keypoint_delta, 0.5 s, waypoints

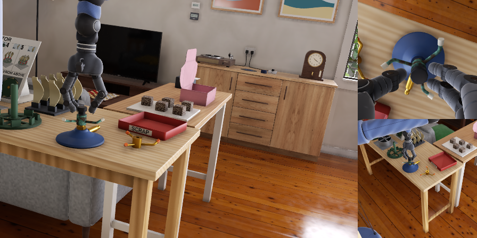R -279 310 1155, 0 100 0, -100 0 6, 37, tips 0 -30 177, 15 29 178, -15 29 178. Base. Camera 431, 3 26 96, 99 -12 0

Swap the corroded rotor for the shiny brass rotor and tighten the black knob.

R498500498476500451524500549t500500500i500500500m500500500 B500500501
